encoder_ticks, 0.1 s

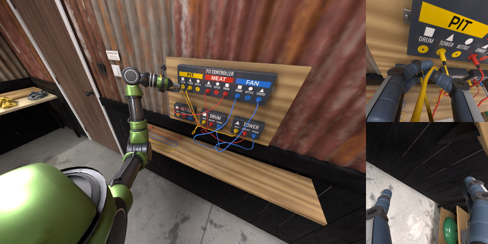R joints 6 -41 132 18 -63 27, 387 -244 735, 85 -24 -47, 23 -63 74, 126, tips 0 -75 146, 12 74 147, -12 74 147. L joints 33 58 102 84 -101 98, 685 364 1284, 85 -24 -47, -15 -96 22, 0, tips 0 0 140, 12 2 142, -12 -3 143. Torso joints 491. Base. Head 27 34. Camera 122 42 1514, 73 38 -57, 46 -89 0
2118,1587,3552,2251,1333,2358,126,0,-75,146,12,74,147,-12,74,147,2419,2712,3208,3003,903,3165,0,0,0,140,12,2,142,-12,-3,143,491,0,0,2048,2360,2439

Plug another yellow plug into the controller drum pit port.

2119,1586,3552,2251,1333,2357,126,0,-75,146,12,74,147,-12,74,147,2419,2712,3208,3003,903,3166,0,0,-18,128,12,13,135,-12,14,134,491,-31,-2,2047,2360,2439
